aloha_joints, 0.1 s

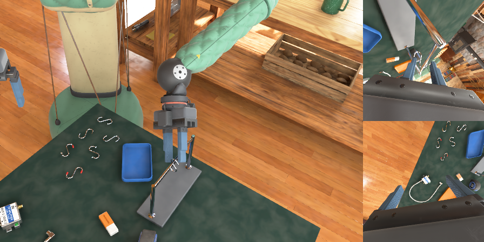R joints 96 30 -85 85 94 -98 55, 881 -103 291, 0 0 -100, 0 100 0, 110. L joints 95 53 -107 103 37 -49 24, 940 300 141, 79 -3 -61, 49 63 61, 35. Torso joints 629. Camera 1473 191 843, -68 14 -72, 12 99 9
[1.650, 0.923, -1.868, 1.805, 0.649, -0.854, 0.424, 0.32, 1.672, 0.532, -1.478, 1.477, 1.636, -1.718, 0.954, 1.00, 0.629]

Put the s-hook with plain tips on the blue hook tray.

[1.642, 0.923, -1.868, 1.795, 0.643, -0.843, 0.423, 0.32, 1.672, 0.533, -1.478, 1.477, 1.636, -1.718, 0.954, 1.00, 0.629]
